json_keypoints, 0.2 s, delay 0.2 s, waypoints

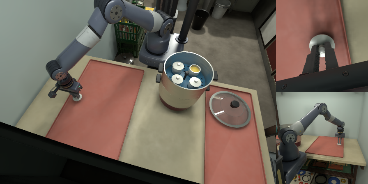R 535 -368 32, -1 0 -100, 0 -100 0, 14. Base. Camera 835 60 738, -50 -12 -86, -25 97 1
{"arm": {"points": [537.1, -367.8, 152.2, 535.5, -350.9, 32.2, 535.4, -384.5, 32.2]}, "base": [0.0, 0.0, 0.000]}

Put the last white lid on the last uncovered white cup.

{"arm": {"points": [534.9, -364.3, 234.8, 533.8, -354.5, 114.7, 533.7, -374.5, 114.8]}, "base": [-0.1, 0.0, 0.000]}
